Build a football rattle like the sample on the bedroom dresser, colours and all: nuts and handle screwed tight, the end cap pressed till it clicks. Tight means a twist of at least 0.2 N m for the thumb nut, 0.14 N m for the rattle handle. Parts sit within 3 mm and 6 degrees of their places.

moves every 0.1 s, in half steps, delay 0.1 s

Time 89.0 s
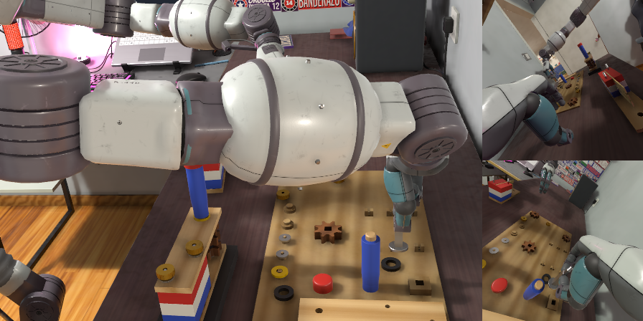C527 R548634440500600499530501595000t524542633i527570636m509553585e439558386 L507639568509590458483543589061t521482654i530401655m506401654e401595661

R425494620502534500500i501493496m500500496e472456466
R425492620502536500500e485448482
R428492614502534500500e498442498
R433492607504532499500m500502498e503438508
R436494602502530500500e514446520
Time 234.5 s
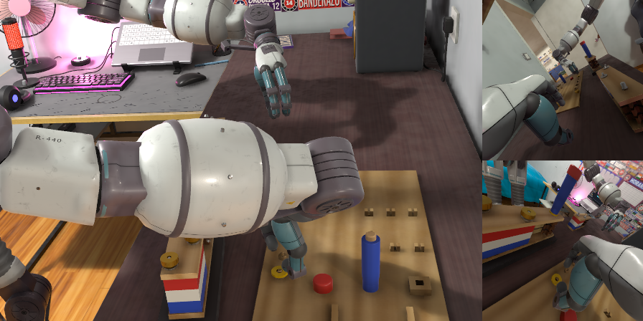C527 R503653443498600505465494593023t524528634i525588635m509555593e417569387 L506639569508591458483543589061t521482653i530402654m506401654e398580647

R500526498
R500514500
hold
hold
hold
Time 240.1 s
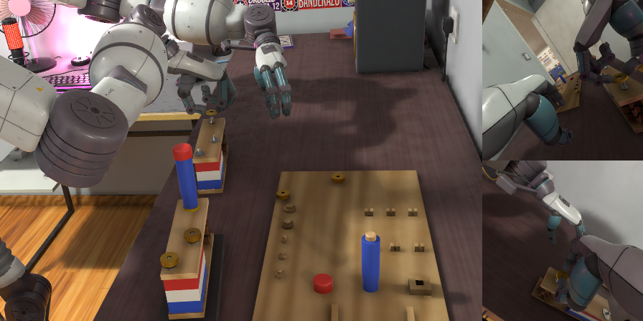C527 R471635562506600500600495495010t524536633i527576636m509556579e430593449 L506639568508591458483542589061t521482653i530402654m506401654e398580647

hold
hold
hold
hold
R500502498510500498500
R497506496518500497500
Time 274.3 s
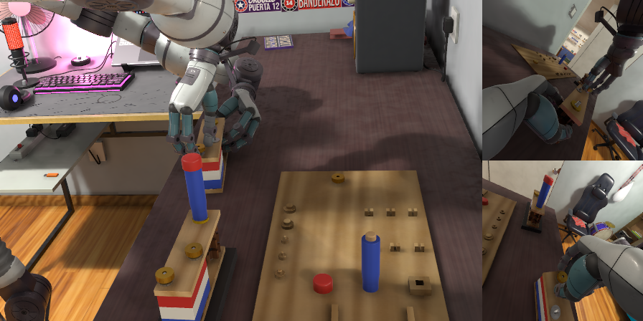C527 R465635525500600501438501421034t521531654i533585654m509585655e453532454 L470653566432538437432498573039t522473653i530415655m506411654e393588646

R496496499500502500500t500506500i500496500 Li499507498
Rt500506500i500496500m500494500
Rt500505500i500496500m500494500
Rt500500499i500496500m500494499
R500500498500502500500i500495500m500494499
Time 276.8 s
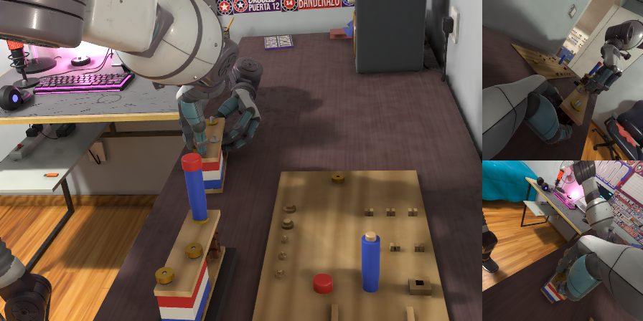C527 R465635525499600498477502597015t520538652i534574654m509573654e441529407 L470653566432538437432498573039t522473653i529415654m506412654e393588646

R498500498502548498500e511404531
R500500498502538500500
R498500498500530500500e509438531
R496500499500528500500e500490498
R496500499500528500500
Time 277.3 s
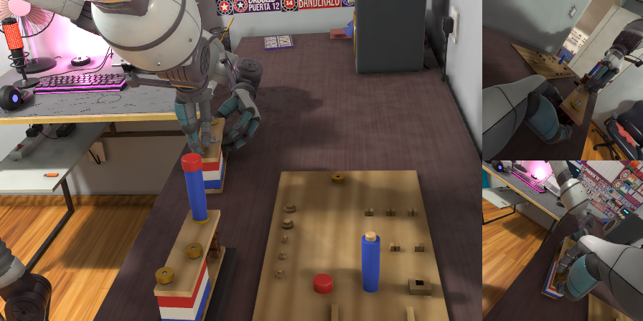C527 R465635525499600499515501599015t521538653i534574654m509573654e443510413 L470653566432538437432498573039t522473653i529415654m506412654e393588646

R498500498500530500500t503510498i498495498
R498500500498544498500
R498502500498560498500
R500500500500574498500e466622455
R502500500500582498500
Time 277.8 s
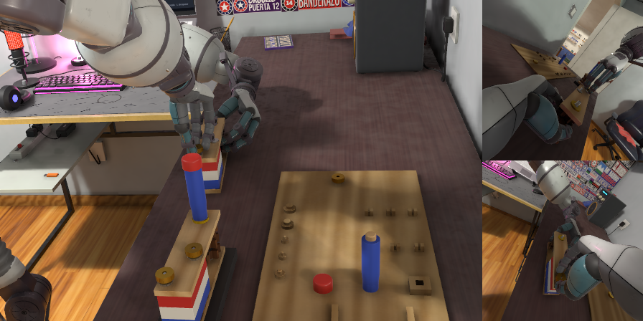C527 R464635525498600498548502588015t521538653i533574654m509573654e438528401 L470653566432538437432498573039t522473653i529415654m506412654e393588646

R502500502499586496500e489590508
R500500502497588496500
R500500502497588496500e512566549
R500500502497588496500
R501500504497588496500e523556575
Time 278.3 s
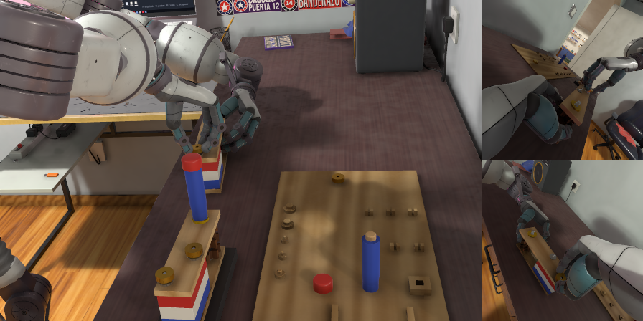C527 R465635524498600500594502534015t522538653i533574654m509572654e436549403 L470653566432538437432498573039t522473653i529415654m506412654e393588646

R499500504496588499500
R499498504496588499500e521556586
R499500504496588499500e515556587
R498500502496588499500e526522591
R498500502496588501500e536478593
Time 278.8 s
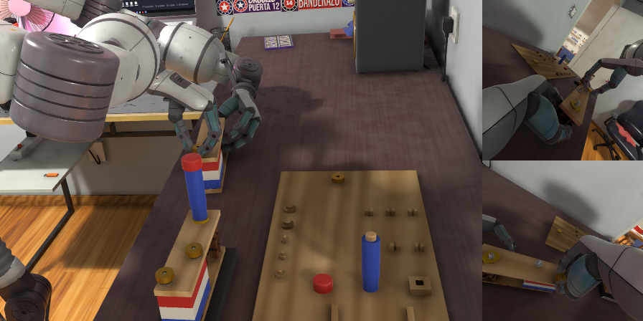C527 R465635524499600501591502459015t522538653i533574654m509573654e440564421 L470653566432538437432498573039t522473653i529415654m506412654e393588646

R500498502494572501500e538458579
R501498504494540501500
Rt501510498
hold
hold
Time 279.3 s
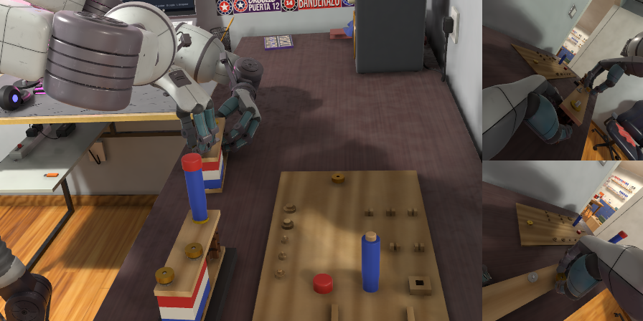C527 R465635525499600500562501422015t522538653i533575654m509573654e445560435 L470653566432538437432498573039t522473653i529415654m506412654e393588646

Rt501506498i499496499m500496498
R500500500500500500500t501505499m500497499
Rt500502500i500499500m500499500e504486501
Rt500500501i500500499m500499500e509476505
Rt500499500i500501500m500501500e509470507
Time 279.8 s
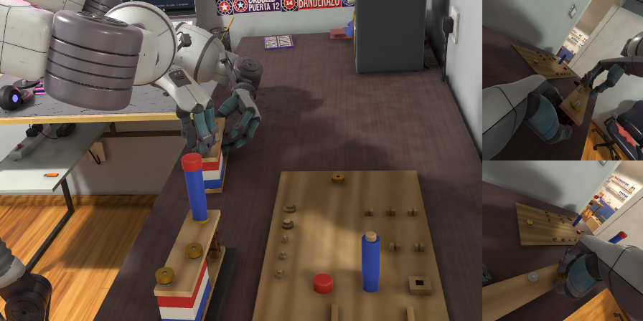C527 R464635525499600500562501422016t521538653i533575654m509573655e445559435 L470653566432538437432498573039t522473653i529415654m506412654e393588646

R500500500500498502500e509474505
R500498500500492500500t500499499i500501500m500502499e506476499
R500500500500484500500t500497500i500502500m500503500
R500490500500474500500t500494500i500507500m500509500
R500482500500464500500i500509500m500512500
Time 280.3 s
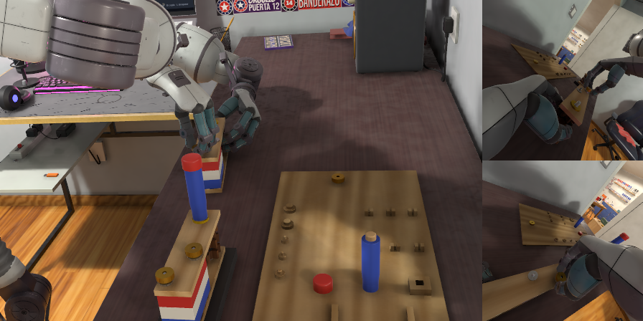C527 R464635525499600500566501425021t521536653i534577654m509576654e447553436 L470653566432538437432498573039t522473653i529415654m506412654e393588646

R500482498500446500500t500497500i500506500m500509500e502452461 Lt499489498i501507498m499503499
R500490500502428502500m500503500e497444448
R500498498502420502500e486460429
R500500498502418502500
R499500496502418500500
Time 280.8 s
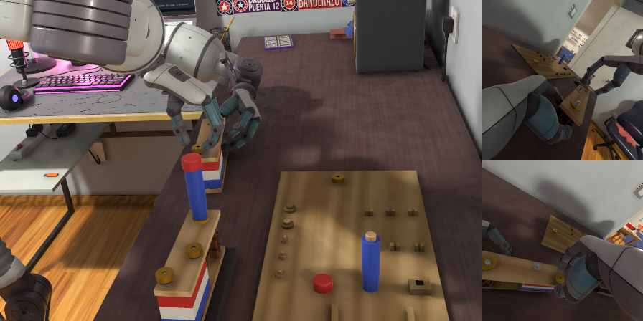C527 R465632525499600499594501466034t521531653i533585654m509586654e447542426 L470653566432538437432498573039t521473653i530415654m506412654e393588646

R500500498504416499500e477456425
R500500498504416501500
R502500498504418501500e475450435
R502500498504418501500
R502498498504418501500e483438462
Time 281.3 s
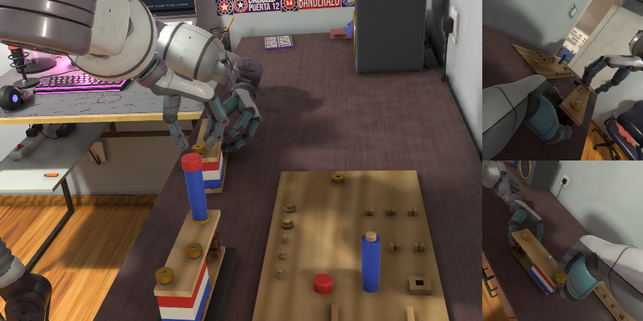C527 R464632525500600498593501536034t521531653i533585654m509585654e442532409 L470653566432538437432498573039t521473653i530415654m506412654e393588646

R500500500505416503500
R502500500503418504500e505402515
R502500500503424504500
R502498500503434504500
R500500500503440504500e526358627
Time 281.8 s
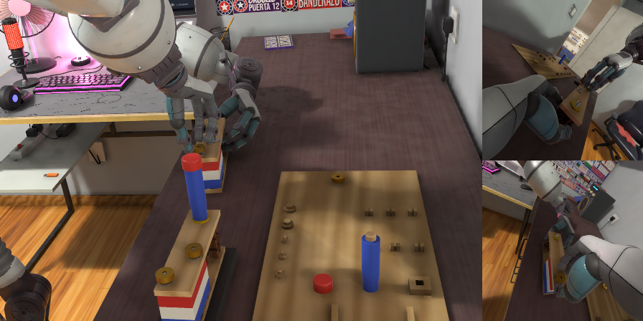C527 R464632524500600498547501588034t521531653i533585654m509585654e441512409 L470653566432538437432498573039t521473653i530415654m505412654e393588646

R506498499502456502500
R508498501500478500500
R504500499
hold
hold
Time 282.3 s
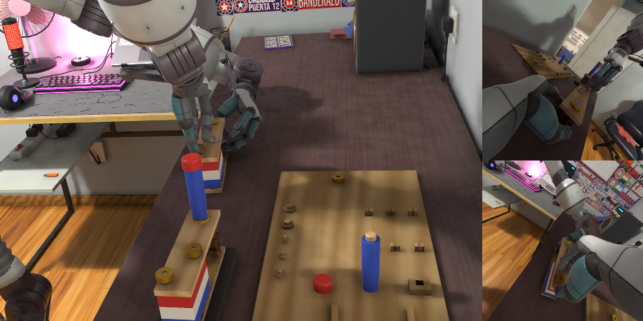C527 R465632525500600499518501598034t521531653i533585654m509585654e445490430 L470653566432538437432498573039t521472653i530415654m505412654e393588646

Lt501489498i500506499m500504499
hold
hold
hold
hold
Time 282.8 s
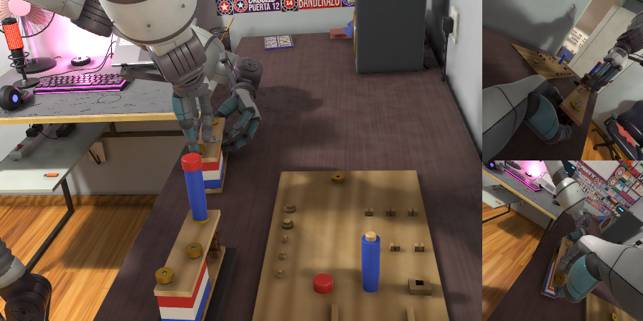C527 R465632525500600499518501598034t521531653i533585654m509585654e445490431 L470653566432538437432498573039t521472653i530415654m505412654e393588646

hold
Re499506492
Re500512486
hold
R500502500e499528468
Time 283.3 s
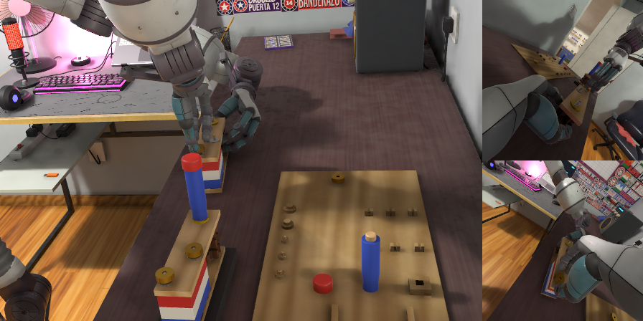C527 R465632525500600499518501598034t521531653i533585654m509585654e445490430 L470653566432538437432498573039t521472653i530415654m505412654e393588646

Re495546446
Re493564432
Re488570431
R500500500e486578431
Re483582436
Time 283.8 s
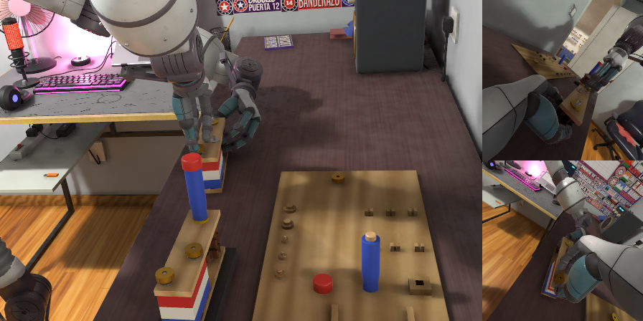C527 R465632525500600499518501598034t521531653i533585654m509585654e444502418 L470653566432538437432498573039t522472653i530415654m505412654e393588646

Re482584440
R500500500e480584445
Re477586451
Re476588457
R502498502e474584464
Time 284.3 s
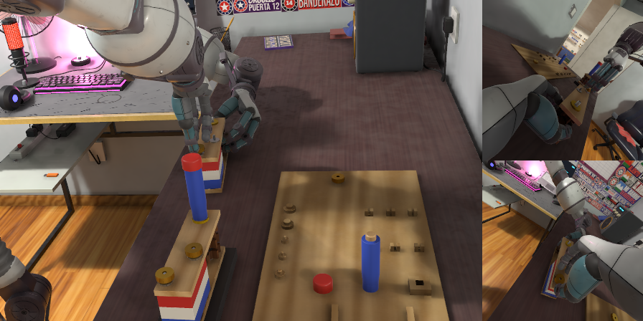C527 R465633525500600499518502598034t521531653i533585654m509585654e439522403 L470653566432538437432498573039t522472653i530415654m505412654e393588646

Re475586470
R500500502e473584472
Re472584478
Re470584481
Re473572486
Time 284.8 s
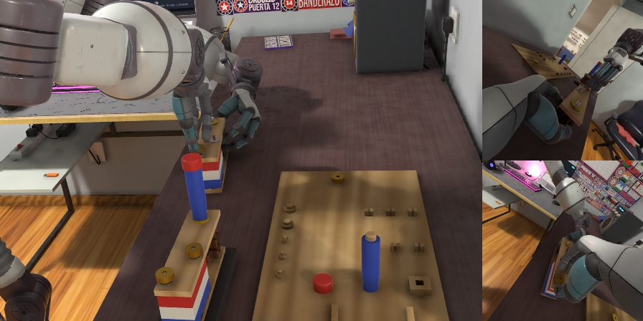C527 R465632525500600499518501598034t521531653i533585654m509585654e433543396 L470653566432538437432498573039t522472653i530415654m505412654e393588646

hold
hold
hold
hold
hold
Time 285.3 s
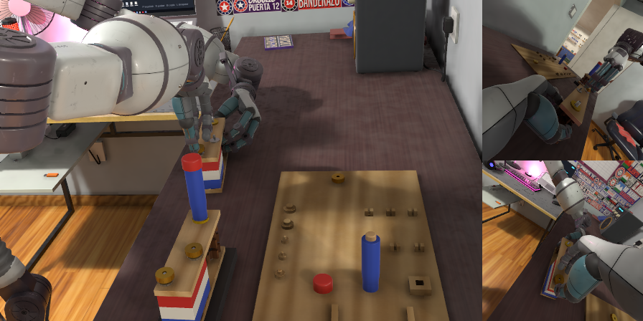C527 R465632525500600499518501598034t521531653i533585654m509585654e430552394 L470653566432538437432498573039t522472653i530415654m505412654e393588646

hold
R500500500500498500500
R500500500500496500500
R500500500500490500500
R500500498500484500500
R500500500500474500500
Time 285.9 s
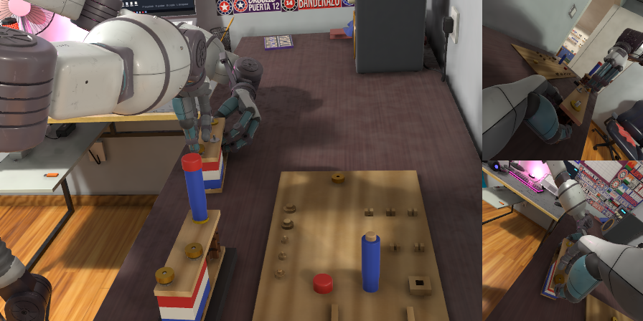C527 R465632525500600499514501599034t521531653i533585654m509585654e430552394 L470653566432538437432498573039t522472653i530415654m505412654e393588646

R500500500500464500500
R502500500500448500500
R502500502500434500500
R502500502500426502500
R500500502500422502500
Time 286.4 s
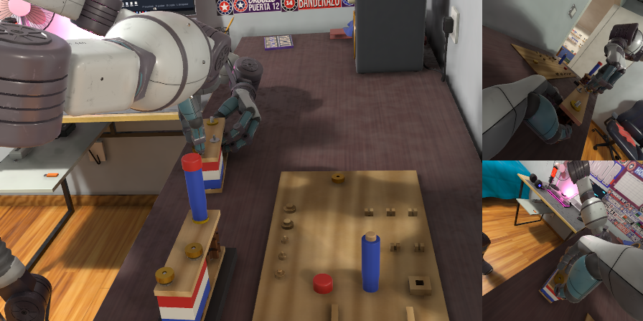C527 R465632525501600499472501596034t521531653i533585654m509585654e432553399 L470653566432538437432498573039t521472653i530415654m505412654e393588646

R500500502500422502500e531508566
R500500502498422500500
R500500502498422500500
R500502502498422502500e536496579
R500500500496422503500
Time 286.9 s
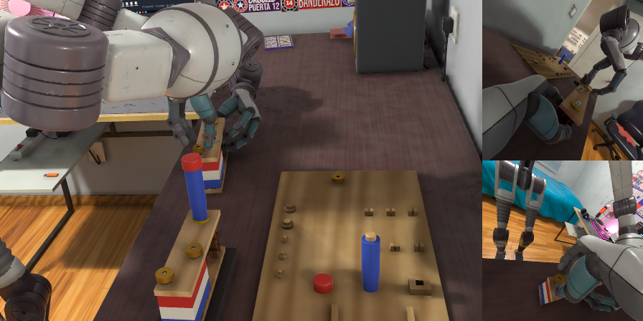C527 R465632525501600501418500557034t521531653i533585654m509585654e439556414 L470653566432538437432498573039t522472653i530415654m505412654e393588645

R502498500496422501500
R500500500496422499500e529486576
R500502502498422498500
R502500502498422498500e524478571
R500502500496424501500
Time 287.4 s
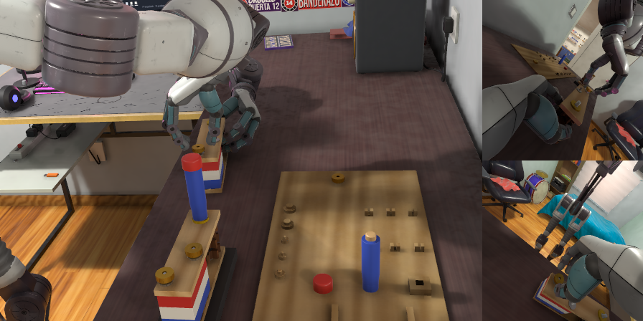C527 R465632525500600502400500494034t521531653i533585654m509585654e446554432 L470653566432538437432498573039t522472653i530415654m505412654e393588646

R502508500496436499500
R498520500496450499500
R500518498498470498500
hold
hold
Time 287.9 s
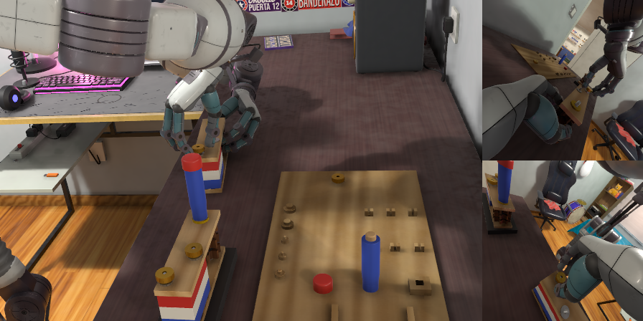C527 R465635525500600501412500452034t521531653i533585654m509585654e449552444 L470653566432538437432498573039t522472653i530415654m505412654e393588646

hold
hold
Rt500502500m500499500
R500500500500502500500t500506500i500496500m500495500
hold
R500500500500502500500t500505500m500495500
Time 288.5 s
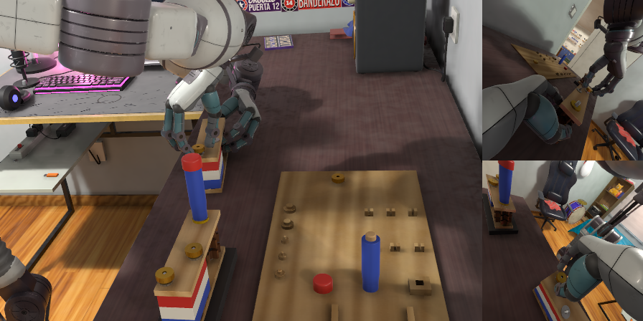C527 R465635525500600500412500453029t521534653i533583654m509583654e449552444 L470653566432538437432498573039t522472653i530415654m505412654e393588646

Rt500504500i500496500m500495500
R500500500500502500500t500504500i500496500m500495500
Rt500504500m500495500
R500500500500502500500t500499500i500496500m500495500e500494500
R498500500500508500500t500501500i500501500m500499500e500496498
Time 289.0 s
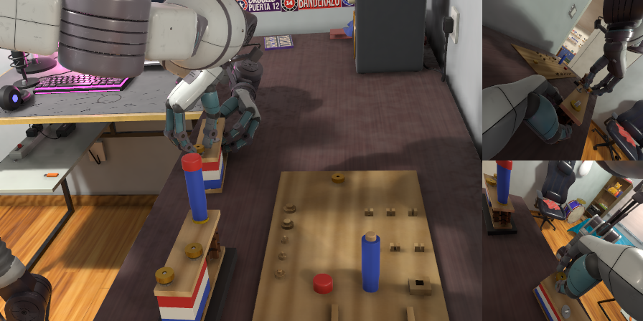C527 R465635525500600500411500454018t521539654i534578654m509576655e449552443 L470653566432538437432498573039t522472653i530415654m505412654e393588646

R500500500500520500500t500506499i500499500m500499499e498502490
R500502500500546500500t501512497i499497499m500497498
R502502500500570500500t501514496i499495499m500496498e485518450
R500500498500586500500t502512496 Li499507499m501505499
R500500498500588500500t502512497i499493498m500494498e477518423
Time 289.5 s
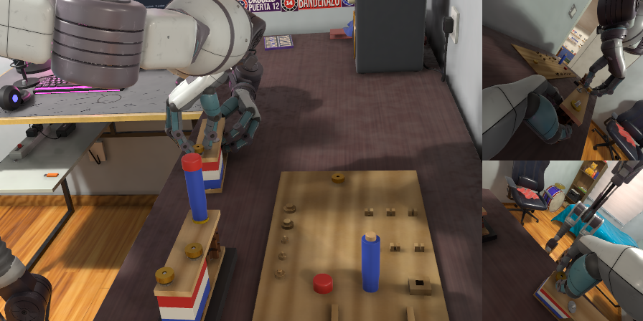C527 R465635525501600499401500488016t521540653i534578655m509575654e448554438 L470653566432538437432498573039t522472653i530415654m505412654e393588646

R498500498502588500500
R500500498502588500500e469512414
R500500498502590500500m499495498
R500500498502590502500e461504411
R500500498504588499500
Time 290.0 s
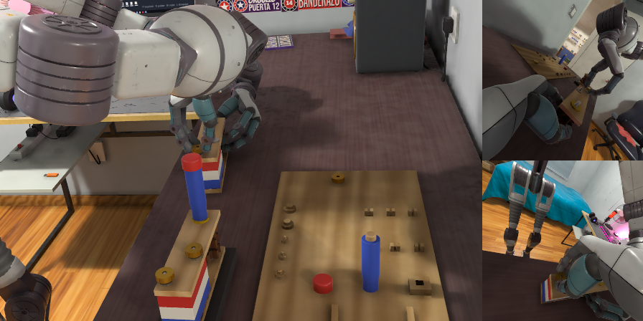C527 R465635525500600498420502560016t521540653i534577654m509574654e441557419 L470653566432538437432498573039t522472653i529415654m506412654e393588646

R500500500504588499500
R500500500502586500500e463490425
R500500500502586500500
R500500500502580498500
R498500500504574497500e472498454
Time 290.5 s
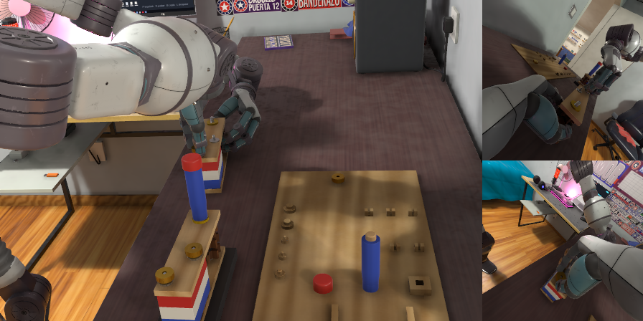C527 R465635524499600498482502598016t521540653i534577654m508574654e433555401 L470653566432538437432498573039t522472653i529415654m506412654e393588646

R496500503504570497500e459542462
R498500502502574498500m500497499e446588471
R498500502502576498500
R500500502500580498500
R501500504500582498500
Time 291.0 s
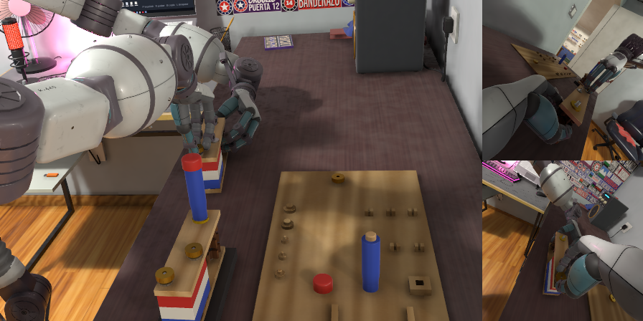C527 R465635524499600499544501590016t520540653i533577654m508574654e423566392 L470653566432538437432498573039t522472653i529415654m506412654e393588646

R501500504500586498500
R501500504499588496500
R501500504497588496500
R501500504497588496500t504513497i499495499
R501500504497590496500e508562584
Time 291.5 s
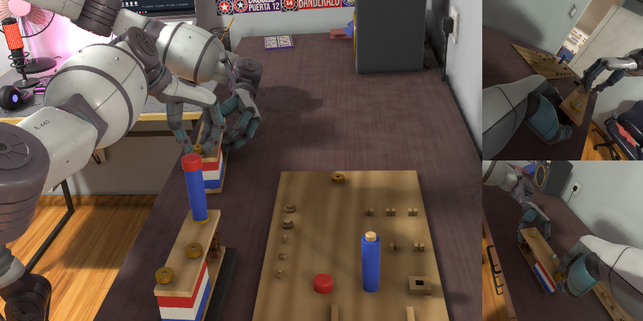C527 R465635524498600501593501536016t520539653i533577654m508574654e418583399 L470653566432538437432498573039t521472653i529415654m506412654e393588646

R501500504496584499500
R501498506496554499500
R501500504496522499500
hold
R500500502
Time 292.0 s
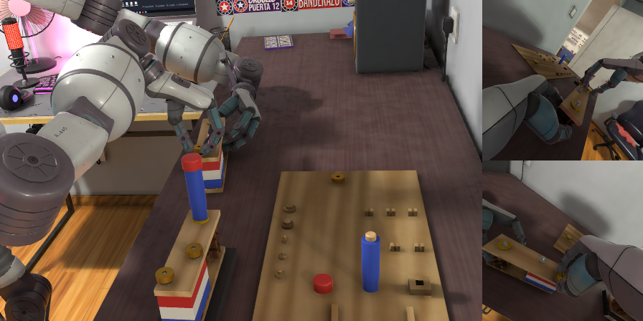C527 R465635524500600500599501489016t520540654i533577655m508575654e419594413 L470653566432538437432498573039t521472653i529415654m506413654e393588646

hold
Rt502506498i500497499m500498499
Rt500499500i500499500m500499500
Ri500501500m500501500
R500500502500498500500
R500500502500494500500t501500500i500502500m500502500 Lt502489499
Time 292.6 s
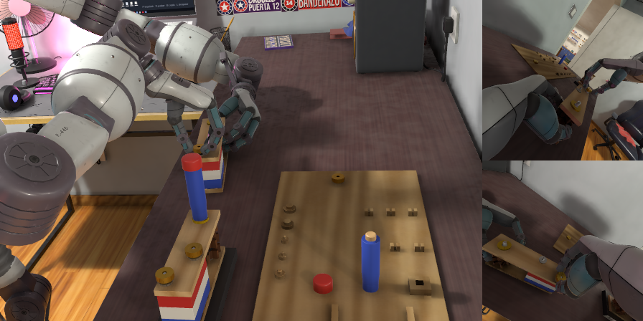C527 R465635524500600500599500489019t520538654i534578655m508575655e419594414 L470653566432538437432498573039t521472653i529415654m506413654e393588646

R500500500500488500500t501499500
R500494500500478500500t501495500i500505500m500505500
R500484500500468500500t501491500i500507500m500510500
R500480500500454500500t501493500i500505500m500508500e504458453
R500488498500436502500t500497500i500502500m501504500e499448437
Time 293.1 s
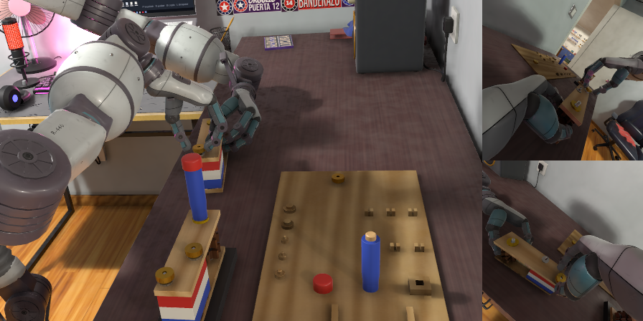C527 R465633525500600499600500507031t521532654i534584655m508583655e419591410 L470653566432538437432498573039t522473653i529415654m506413654e393588646

R500496498502424502500e494442430
R502500498502418502500
R502500498504418501500
R502500498504418501500
R502500498504420501500e515432467
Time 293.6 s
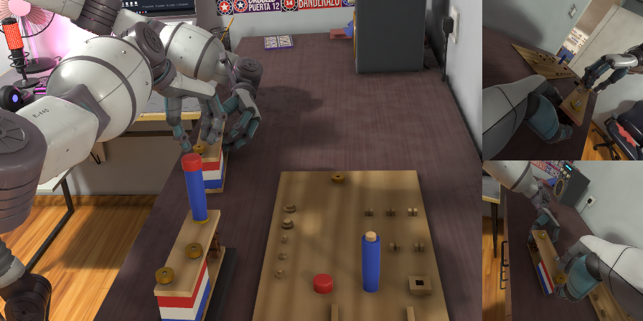C527 R465632525500600498574501567034t521531654i534585655m509585654e419578396 L470653566432538437432498573039t522473654i529415654m506413654e393588646

R502498498502420502500
R504498497502422502500
R502500500503424504500
R502500500503426504500e534458521
R502500502501426504500
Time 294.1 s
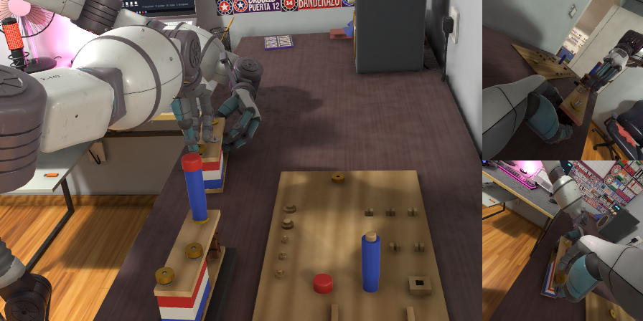C527 R465632524501600499516501599034t521531654i534585655m509585654e425563393 L470653566432538437432498573039t522473654i529415654m506413654e393588646

R502498502500426502500
R500500502500424502500
R500500500500420502500
R500500502500418502500e538504571
R500500502498418502500
